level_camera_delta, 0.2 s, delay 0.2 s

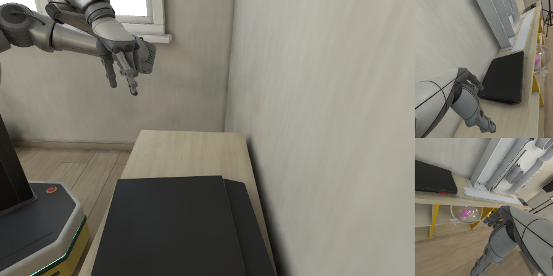R -541 250 179, 0 100 0, 71 0 -71, 104, tips 9 -10 133, 25 112 135, 7 113 135, -11 113 131. L -191 223 589, 7 99 -7, -74 11 67, 55, tips 11 -2 135, 16 -99 135, 7 -47 80, -11 -44 71. Camera 479, 2 52 85, 100 -4 0

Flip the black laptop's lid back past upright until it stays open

R500500500500500500500 L487547433479484481485t502491495i500518488m500500500r500500500
